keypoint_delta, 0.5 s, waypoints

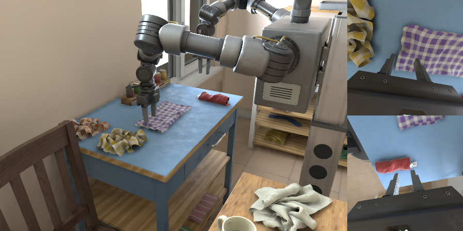R 155 462 1512, 0 100 0, -87 0 49, 30. L -107 569 1194, 3 100 4, 50 -5 87, 50. Base. Camera 1385, 0 43 90, 100 1 0

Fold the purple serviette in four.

R500500500 L501545500498499502498499502 B500500500
